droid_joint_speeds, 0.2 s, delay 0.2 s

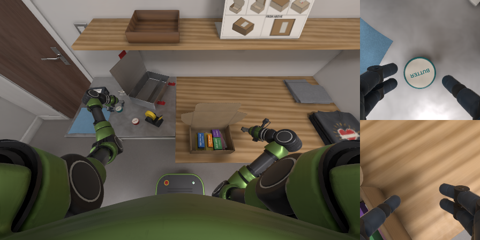R joints 49 -9 133 49 -108 84, 387 -421 137, 37 -21 -91, -50 -87 0, 53, tips 0 -35 145, 12 35 146, -12 35 147. L joints 32 29 69 41 -87 82, 646 485 44, 24 13 -96, 47 -88 0, 61, tips 0 40 145, 12 -39 147, -12 -39 147. Torso joints 613. Base. Head 0 60. Camera 99 1 802, 50 0 -87, 0 -100 0

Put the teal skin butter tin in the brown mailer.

[0.00, 0.00, 0.00, 0.00, 0.00, 0.00, 0.57, 0.000, 0.000, 0.000, 0.000, 0.000, 0.000, 0.000, 0.000, 0.000, 0.00, 0.02, -0.08, 0.02, 0.03, -0.03, 0.55, 0.000, 0.008, 0.000, 0.000, -0.007, 0.000, 0.000, -0.007, 0.000, 0.000, 0.000, 0.000, 0.00, 0.00, 0.00]
